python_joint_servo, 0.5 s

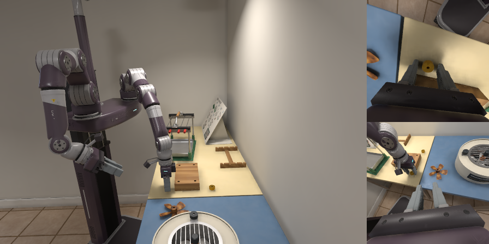R joints 64 23 57 89 -113 -54 -166, 330 -360 218, 58 50 -64, 65 -76 0, 26. L joints -42 76 29 42 0 34 67, 418 -132 18, 0 0 -100, -42 91 0, 48. Torso joints 858. Base. Camera 836 -962 631, -34 89 -30, 94 34 -5
right.servo_j([1.111, 0.397, 0.997, 1.546, -1.965, -0.935, -2.900])
right.gripper.move(0.026)
left.servo_j([-0.731, 1.321, 0.499, 0.729, -0.005, 0.590, 1.168])
left.gripper.move(0.048)
torso.move(0.858)
base.move(0.000, 0.000, 0.000)

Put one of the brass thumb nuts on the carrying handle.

left.servo_j([-0.731, 1.323, 0.497, 0.728, -0.005, 0.596, 1.169])
left.gripper.move(0.000)
